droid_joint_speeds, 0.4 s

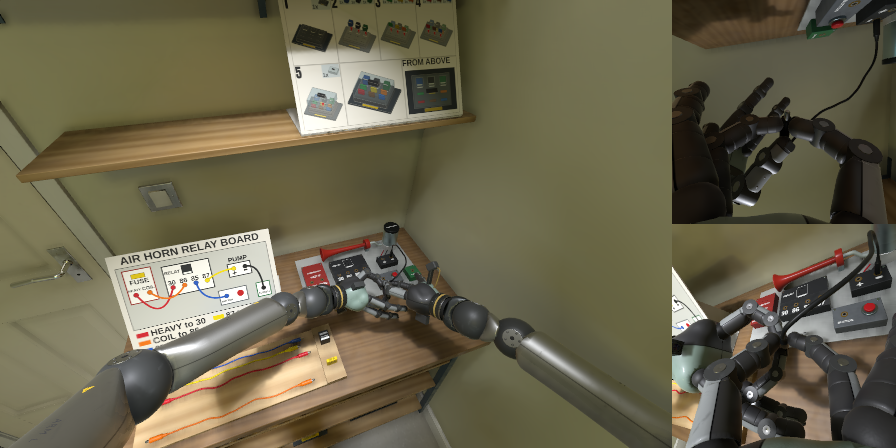R joints -7 51 -17 110 -14 -11 163, 580 -253 170, 80 43 -41, 26 -87 -42, 6, tips 0 -13 145, 23 100 132, 0 11 146, -23 100 132. L joints 50 8 -84 63 -10 13 -56, 587 -243 149, 24 -93 -29, 96 17 23, 4, tips 0 13 129, 23 -77 145, 0 -9 131, -23 -77 145. Torso joints 904. Base. Camera 139 -18 791, 75 -14 -64, -18 -98 0

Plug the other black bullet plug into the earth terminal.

[0.00, 0.00, 0.00, 0.00, 0.00, 0.00, 0.00, 1.00, 0.000, 0.009, -0.005, 0.000, -0.017, 0.013, 0.000, -0.012, -0.010, 0.000, -0.016, 0.013, 0.00, 0.00, 0.00, 0.00, 0.00, 0.00, 0.00, 0.93, 0.000, 0.006, 0.001, 0.000, -0.002, -0.001, 0.000, -0.008, 0.001, 0.000, 0.000, 0.000, 0.000, 0.000, 0.000, 0.000]
